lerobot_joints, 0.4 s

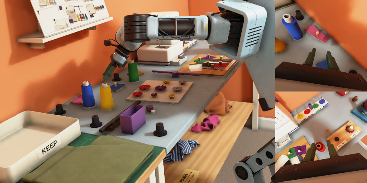R joints 107 68 -70 122 -121 75 55, 559 -327 178, 65 0 -76, 0 -100 0, 36. L joints 133 60 -118 97 -126 81 107, 581 502 88, 31 57 -76, 88 -47 0, 36. Torso joints 374. Base. Camera -744 1214 551, 78 -52 -35, -58 -81 -10
{"right_j1.pos": 107.0, "right_j2.pos": 68.2, "right_j3.pos": -69.6, "right_j4.pos": 121.9, "right_j5.pos": -121.3, "right_j6.pos": 75.4, "right_j7.pos": 54.6, "right_grip.pos": 33, "left_j1.pos": 132.7, "left_j2.pos": 59.7, "left_j3.pos": -118.3, "left_j4.pos": 97.0, "left_j5.pos": -126.2, "left_j6.pos": 81.0, "left_j7.pos": 106.7, "left_grip.pos": 33, "t1.pos": 374.3, "forward.pos": 0.0, "left.pos": 0.0, "turn_left.pos": 0.0}

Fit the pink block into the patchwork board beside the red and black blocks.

{"right_j1.pos": 106.7, "right_j2.pos": 68.2, "right_j3.pos": -69.7, "right_j4.pos": 121.9, "right_j5.pos": -121.6, "right_j6.pos": 75.2, "right_j7.pos": 54.7, "right_grip.pos": 33, "left_j1.pos": 128.4, "left_j2.pos": 55.6, "left_j3.pos": -118.1, "left_j4.pos": 76.8, "left_j5.pos": -122.1, "left_j6.pos": 77.5, "left_j7.pos": 104.7, "left_grip.pos": 33, "t1.pos": 376.2, "forward.pos": 0.0, "left.pos": -0.1, "turn_left.pos": 0.0}
